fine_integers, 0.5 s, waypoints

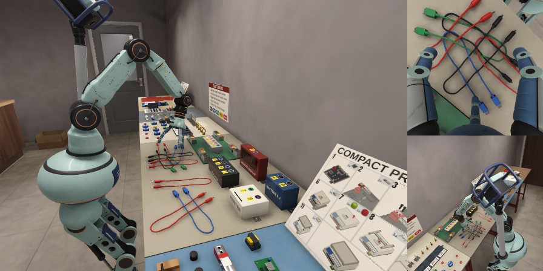R 373 71 69, -31 -29 -90, -26 94 -22, 142, tips 0 -82 146, 71 41 147, -71 41 147. Base. Camera 242 -1034 499, 25 91 -33, 96 -27 -1
37306,7149,6918,3117,-27490,3725,14210,0,-8186,14639,7083,4117,14656,-7086,4116,14656,0,0,0

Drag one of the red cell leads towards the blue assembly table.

34757,-2598,8823,-447,-27651,2651,10691,0,-6489,14687,5161,2906,14696,-5066,2906,14696,-2,-3,0
